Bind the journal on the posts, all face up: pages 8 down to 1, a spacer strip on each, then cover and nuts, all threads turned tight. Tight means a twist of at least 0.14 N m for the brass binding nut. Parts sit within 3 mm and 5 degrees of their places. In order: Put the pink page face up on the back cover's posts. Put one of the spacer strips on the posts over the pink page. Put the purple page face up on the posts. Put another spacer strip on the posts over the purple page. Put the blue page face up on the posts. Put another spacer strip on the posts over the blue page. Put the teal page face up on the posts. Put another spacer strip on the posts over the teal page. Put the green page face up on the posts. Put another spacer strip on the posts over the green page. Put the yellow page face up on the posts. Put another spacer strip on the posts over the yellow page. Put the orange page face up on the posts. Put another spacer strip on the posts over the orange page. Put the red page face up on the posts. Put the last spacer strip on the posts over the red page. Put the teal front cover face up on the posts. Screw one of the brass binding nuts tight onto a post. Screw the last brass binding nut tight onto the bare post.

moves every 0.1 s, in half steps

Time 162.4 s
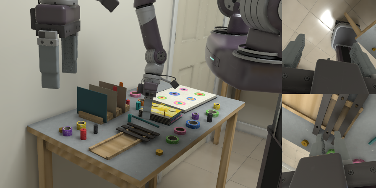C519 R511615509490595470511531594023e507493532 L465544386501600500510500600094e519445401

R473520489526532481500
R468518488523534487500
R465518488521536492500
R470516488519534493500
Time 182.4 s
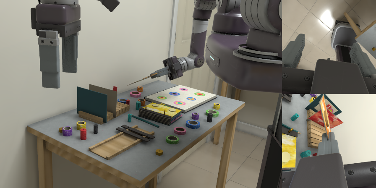C519 R519590568416525452461411523001e570509584 L466544387501600500510500600094e519445401

R541550479525448530500
R545558479526448527500
R547560482524452524500
R544558486520458519500
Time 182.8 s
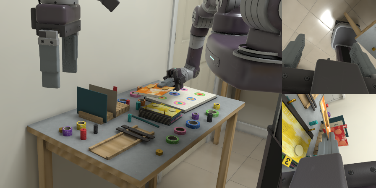C519 R529603564435520427478403494001e570527583 L466544387501600500510500600094e519445401

R536548487516466515500
R524532491511478510500
R513516494507490506500
hold
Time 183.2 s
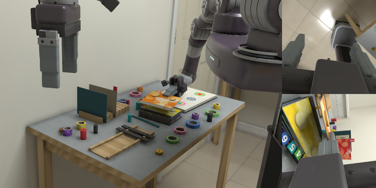C519 R535611563447521418488402482001e570538580 L466544387501600500510500600094e519445401

R502498499502500499500
hold
hold
R501500497
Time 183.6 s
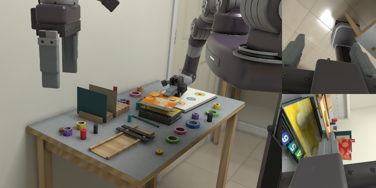C519 R535611563447522418488402482001e569537580 L466544387501600500510500600094e519445401

R501502497
R502504499
R504506498
R503506496
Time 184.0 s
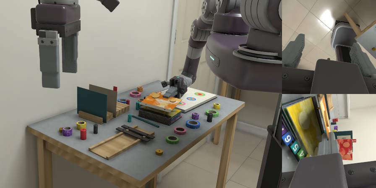C519 R535612563447522418488402482001e570539579 L466544387501600500510500600094e519445401

R501506497
R502504499
R502502499
hold
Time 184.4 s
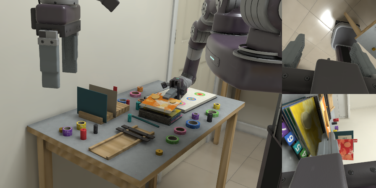C519 R535613563447522418488402482001e570540579 L466544387501600500510500600094e519445401

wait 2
R501500497
hold
R502500499
R502502499
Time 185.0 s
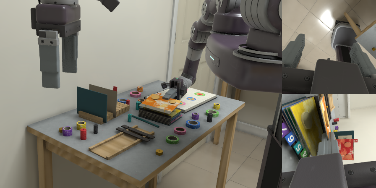C519 R535614563447522418488402482001e570541578 L466544387501600500510500600094e519445401

R501504497
R501506497
R502508499
R502510499
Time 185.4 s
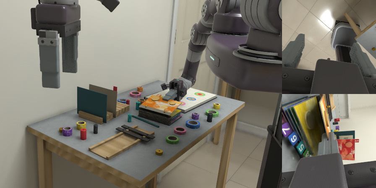C519 R535615563447522418488402482001e570543577 L466544387501600500510500600094e519445401

R501508497
R501506497
R502504499500500500512
hold
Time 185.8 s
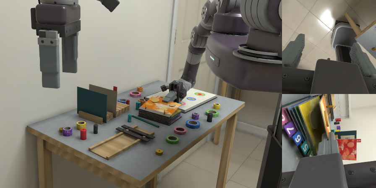C519 R535617563447522418488402482009e570546576 L466544387501600500510500600094e519445401

hold
R502498499500500500500
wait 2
R508492507
R516488519
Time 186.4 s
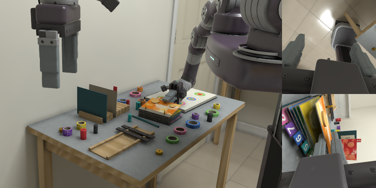C519 R535617563447522418488402482013e570546576 L466544387501600500510500600094e519445401

R519480526
R520470528499502498500
R509464524497506495500
R492464517496514491509
